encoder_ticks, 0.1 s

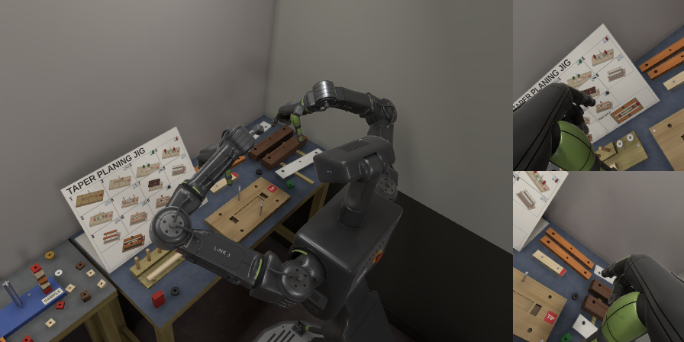R joints 116 60 -73 120 -91 99 -121, 413 -237 350, 0 0 -100, 100 0 0, 72, tips 15 -12 123, 16 105 124, 6 44 75, -10 40 66, -22 39 60. L joints 113 30 -78 110 80 -98 78, 455 63 328, -1 0 -100, -100 0 1, 72, tips 15 12 123, 16 -105 124, 6 -44 75, -10 -40 66, -22 -39 60. Torso joints 432. Base. Camera -193 710 1204, 44 -58 -68, -75 -65 7
3369,2735,1213,3414,1010,3171,670,72,15,-12,123,16,105,124,6,44,75,-10,40,66,-22,39,60,3334,2390,1158,3295,2958,929,2930,72,15,12,123,16,-105,124,6,-44,75,-10,-40,66,-22,-39,60,432,0,0,2048

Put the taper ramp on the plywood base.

3365,2733,1210,3407,1005,3168,665,72,15,-12,123,16,106,124,6,43,75,-10,40,67,-21,39,60,3331,2387,1155,3287,2954,933,2925,72,15,12,123,16,-106,124,7,-43,75,-10,-40,66,-21,-39,60,432,-2,0,2050
